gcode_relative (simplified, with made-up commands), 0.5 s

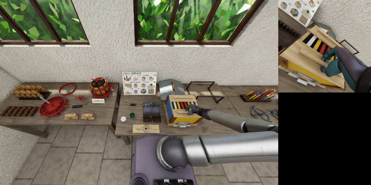R 399 -302 972, 1 1 -100, 100 -2 1, 17, tips 14 31 124, 24 62 125, 6 63 125, -10 43 56, -22 42 50. Base. Head 0 52. Camera 16 151 1760, 62 0 -79, 0 -100 0

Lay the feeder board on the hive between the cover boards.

G91 G1 X3.9 Y14.8 Z55.1 A0.0 B0.0 C0.0 S26.2
M100 (thumb) 0.0 -2.5 0.1
M100 (index) 0.2 3.7 -0.2
M100 (middle) 0.0 3.7 0.0
M100 (ring) 0.4 -0.5 3.3
M100 (little) 0.5 -3.0 4.3
